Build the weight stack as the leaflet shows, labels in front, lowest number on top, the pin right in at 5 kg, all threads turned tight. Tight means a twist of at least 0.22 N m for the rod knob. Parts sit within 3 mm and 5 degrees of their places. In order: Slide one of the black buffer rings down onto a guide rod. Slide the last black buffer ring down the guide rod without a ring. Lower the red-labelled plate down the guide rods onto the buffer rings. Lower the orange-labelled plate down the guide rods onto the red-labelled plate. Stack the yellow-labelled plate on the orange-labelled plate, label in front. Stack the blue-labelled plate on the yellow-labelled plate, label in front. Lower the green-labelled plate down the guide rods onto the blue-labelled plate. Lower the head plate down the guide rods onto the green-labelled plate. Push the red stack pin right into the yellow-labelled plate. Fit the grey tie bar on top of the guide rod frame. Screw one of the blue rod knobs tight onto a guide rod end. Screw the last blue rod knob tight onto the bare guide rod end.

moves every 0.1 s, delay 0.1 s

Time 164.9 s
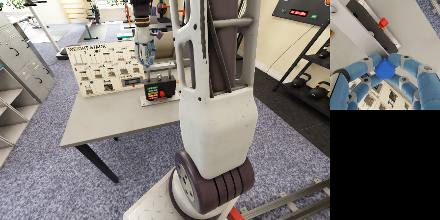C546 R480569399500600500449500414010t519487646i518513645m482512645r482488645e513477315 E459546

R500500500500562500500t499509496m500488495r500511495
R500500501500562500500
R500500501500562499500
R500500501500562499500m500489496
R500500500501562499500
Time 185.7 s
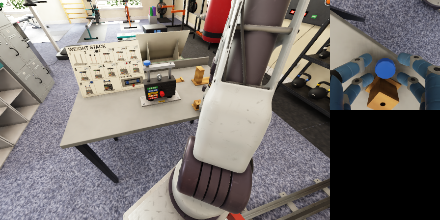C546 R563627376500600500438500421040t519472647i518528646m482528647r482472646e546484328 E459546

Rt500502500i500498500m500498500r500501500
Rt500506500i500495500m500495500r500504500
Rt500509500i500492500m500491500r500508500
Rt500511500i500490500m500489500r500510500
Rt500506500i500490500m500495500r500511500
Rt500505500i500495500m500495500r500504500
Ri500496500m500496500r500504500
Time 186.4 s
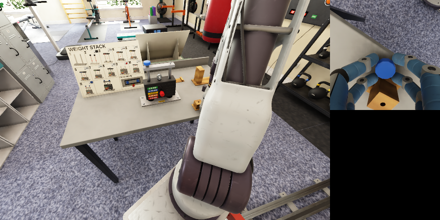C546 R563626376500600500438500421018t519484647i518518647m482518647r482482646e546484328 E459546

Rt500505498i500496498m500494498r500504498
Rt500508497i500490496m500489496r500510497
Rt500507497i500492497m500492497r500508497
Rt500506498i500491497m500491497r500508497
Ri500493498m500492497r500506498
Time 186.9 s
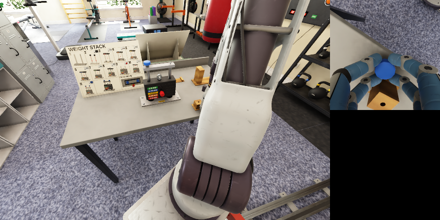C546 R563626376500600500438500421009t519488646i518513645m482513646r482487645e546484328 E459546

Rm500493497
Rt499505498i500495498m500494498r500505498
Rt499504498m500495498r500504498
R500497500t499503499i500497499m500496499r500503499
R500486500
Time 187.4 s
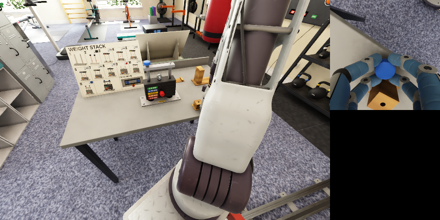C546 R563626376500600500438500421009t519488646i518513645m482513646r482487645e546484328 E459546

R500473500500499500500t500504499i500496499r500504499
R500459500500497500500m500495498
R500450500500494500500
R498445501500492500500t499502499i500497499m500497499r500502500
R495446504500490500500i500498499m500498499r500501500
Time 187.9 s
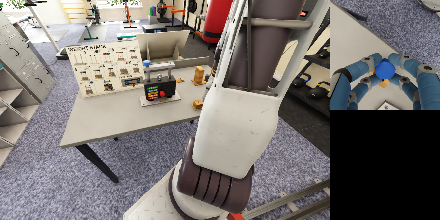C546 R563608376500600501443501418009t519488646i518513646m482513646r482487645e542477316 E459546

R486450510500489500500t499501500i500499500m500499500
R476455515499489500500i500501500m500499500r500500499
R467462520499489500500t500501499m500499500
R462467523500489501500m500500499r500499500
R458472525500489501500
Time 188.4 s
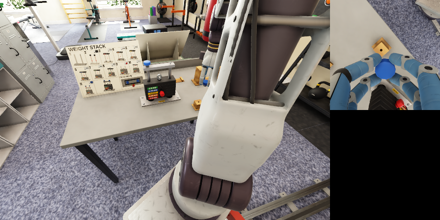C546 R551584383501600500460501408011t519487646i518514646m482514646r482486645e535472304 E459546

R457475526500490500500t499503499i500496499m500496499r500503500
R456478527500490500500t499506498i500491497m500491497r500508497
R456479527500490501500t500510496i500486494m500485494r500513495
R456479527500490501500t500509496i500488495m500487494r500512495
R456479526500490501500t500507497i500491497m500490496r500509497
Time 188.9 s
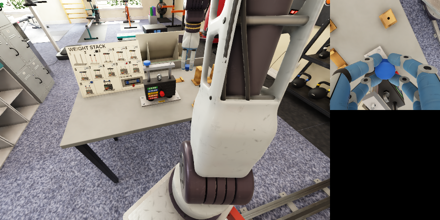C546 R528571396500600500478500403007t519489646i518512645m482512645r482487645e529473308 E459546

R459481524500491501500t499505498i500493498m500493498r500507498
R464486522500492500500i500494498m500494498r500506498
R475496515500494500500t499504498i500495498m500494498r500505498
R485505509t499503499i500496499m500495498r500503499
R494506504500499501500t499502499i500497499m500496499r500502499
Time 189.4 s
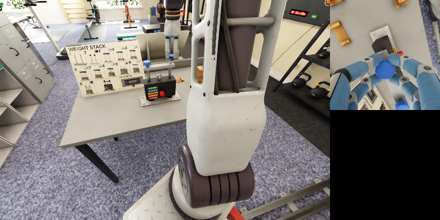C546 R510565407501600500491500400008t519488646i518513646m482513646r482487645e523476316 E459546

Rm500497499
Ri500498499
hold
R500501500t500504499i500496499m500495498r500504499
R500503500i500495498
R500504500t500505498m500494497r500505498
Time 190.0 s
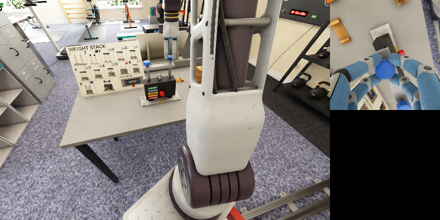C546 R509566407500600500492500400009t519488646i518513646m482513646r482487645e522477317 E459546

R500505500t499504498m500495498r500504498
R500504500501504500500t499502499i500498499m500497499r500502499
R500503500501525500500
R499501500500548500500t499504498i500495498m500495498r500504498
R499500500500560499500t500506498i500494498m500493497r500506498
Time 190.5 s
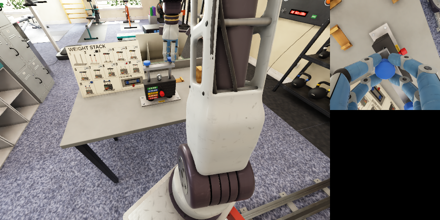C546 R509568407500600501469501405009t519488646i518513645m482513646r482487645e522477318 E459546

R499500501500562499500i500493498m500492497r500507498
R499500501500562500500t500508497i500491497m500490496r500509497
R499500501500563500500t499507497i500492497m500491497
R500500501500563499500t499506498i500494498m500493498r500506498
R500500501500562499500t499504498i500496498m500495498r500505498
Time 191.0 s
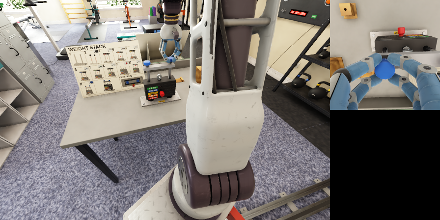C546 R509568407500600500401500486008t519488646i518512645m482512645r482488645e522477318 E459546

R500500501501562500500i500497499m500496499r500503499
R500500500501563500500t499503499i500498499m500497499r500502499
R500500500500563499500r500503499
R500500500500562499500t499505498i500496499m500495498r500505498
R500500500500562500500
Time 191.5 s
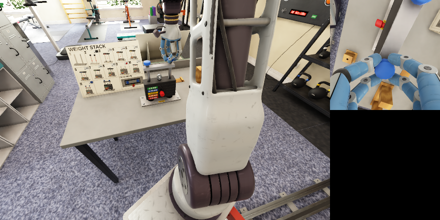C546 R509568407500600500444501583009t519487646i518513645m482513646r482487645e522477318 E459546

R500500500500562500500i500497499
R500500500500563499500t500504499r500504499
R500500500500563499500
R500500500501562499500
R500500500501562499500t499503499m500496499r500503499
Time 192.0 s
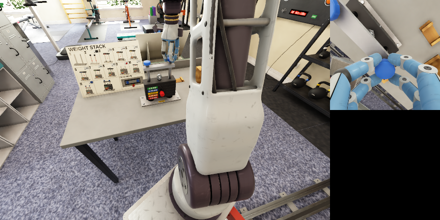C546 R509568407500600499551501586009t519488646i518513645m482513646r482487646e522477318 E459546

R500500499500562499500t499502499i501499500m501498499r501502499
R500500499500563500500t499501499i501500500m501499499r501500499
R500500500500563500500i501501501m501500500r501499500
R499500500500562499500i501500500m501499499
R499500499500562499500t500505499i501496499m501494498r501505499
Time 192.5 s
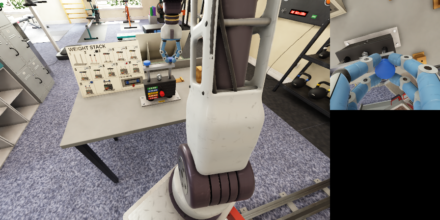C546 R509568407499600500600501492010t519487646i518513646m482514646r482486645e522477318 E459546

R499500499500563499500t500505498i500495498r500505498
R500500499500563499500t500501499i500498499m500498499r500501499
R499500500500558499500t500499500i500501500m500501500r500499500
R499500499500537500500t500498500r500498500
R499500499500515500500i500502500m500502500
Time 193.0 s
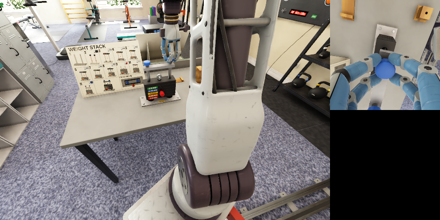C546 R509568407500600500542500409011t519487646i518514646m482515646r482486645e522477318 E459546

Rt499498500i500502500m500502500r500498500
R499500500t499497500i500504500m500504500r500496500
Rt499493500i500506500m500504500r500493500
R500500500500492500500t500493500i500507500m500504500r500494501
R500500500500470501500i500504500r500497501
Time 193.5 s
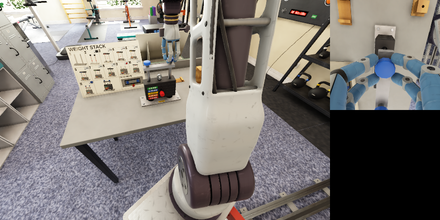C546 R509568407500600500537500407022t518481646i518519646m482519646r482481645e522477318 E459546

R500500500500449501500t500499500
R500500500500439501500i500500501m500501501
R501500500500438500500
R501500500500438500500
R500500500500438501500i500499500
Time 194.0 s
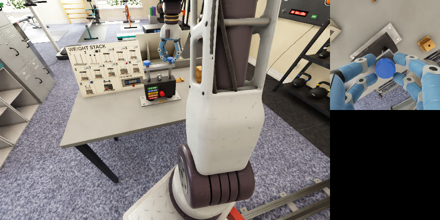C546 R509568407500600500597500475027t518478646i518522647m482521647r482479646e522477318 E459546

R500500500500438501500
R501500500500437501500
R500500500500437500500
R500500500499438500500
R500500501499438500500
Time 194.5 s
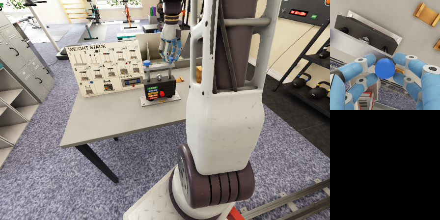C546 R509568407500600500565500576027t518478646i518521647m482521647r482479646e522477318 E459546

R500500501500438501500
R500500500500438501500
R500500500500437501500
R500500501499437500500
R500500500499438500500
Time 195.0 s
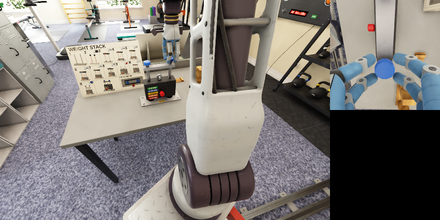C546 R509568408500600500459500591027t518478646i518521647m482521647r482479646e522477318 E459546

R499500500500438501500
R499500500500438501500
R500500500500437501500
R500500500500437500500
R500500500500438500500
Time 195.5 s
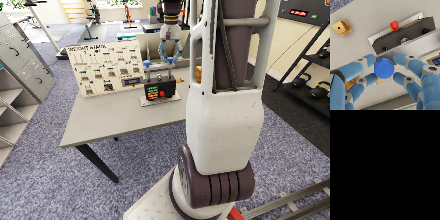C546 R509568408500600500400500503027t518478646i518521647m482521647r482479646e522477318 E459546

R499500500499438500500t500501501i500497500m500497500r500501501
R500500500499438500500t500504501i500495500m500494500r500504501
R500500499500438501500t500504500i500495500
R500500499500437501500t500506500i500495500m500495500r500506500
R500500500500445501500t500503499i500496499m500496499r500505499
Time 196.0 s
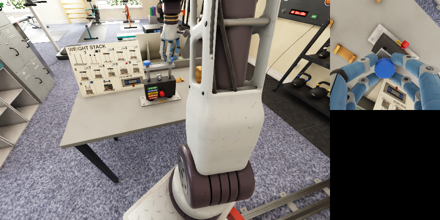C546 R509568407500600500453500412019t518482647i518517647m482516647r482482647e522477318 E459546

R500500500500470500500t500507497i500490496m500490496r500510496
R500500500500500500500t500510496i500484494m500485494r500514494
R499500500500530500500t500507497i500488495m500489495r500511495
R499500501500551499500t500506498i500491497m500492497r500507497
R500499501500561499500t500507497i500490496m500491496r500508496
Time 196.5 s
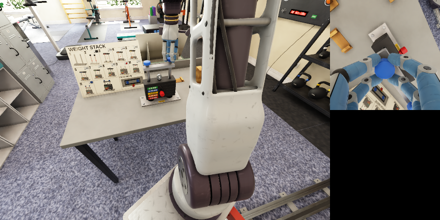C546 R509568407500600500463500407010t519486646i518513646m482511645r482488645e522477318 E459546

R500499501500562499500t500508497i500489495m500490496r500510496
R500500500501562500500t500509496i500487494m500488495r500512495
R500500500501562499500
R500499500500562499500
R500499500500562500500t499508497
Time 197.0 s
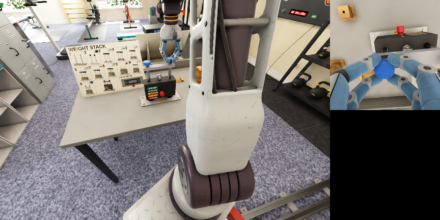C546 R509568407501600500400501492009t519487645i518512645m482510645r482488645e522477318 E459546

R500499500500562500500
R500499500500562499500
R500499500500562499500
R500499500501563499500
R500499499501563500500
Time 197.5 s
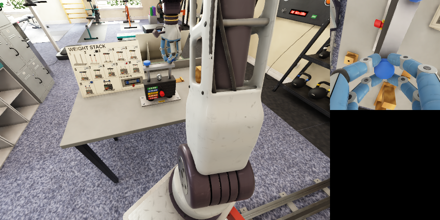C546 R509568408501600500449501586009t519487645i518512645m482510645r482488645e522477318 E459546

R500499499500562500500
R500499499500562500500
R500500499500562499500
R499499499500562499500
R499499499500562499500
